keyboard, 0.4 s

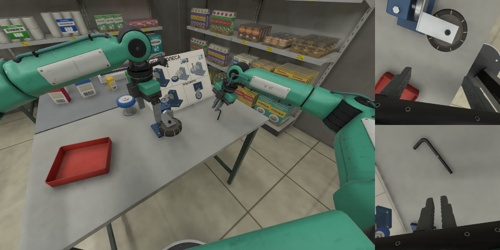R 146 437 595, -29 95 13, 59 29 -75, 12. L -132 302 389, -1 100 0, 70 0 -71, 90. Base. Camera 1375, 0 69 73, 100 0 0

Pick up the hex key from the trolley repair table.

R> d17 f21 w14 k1 q17 l11 z28
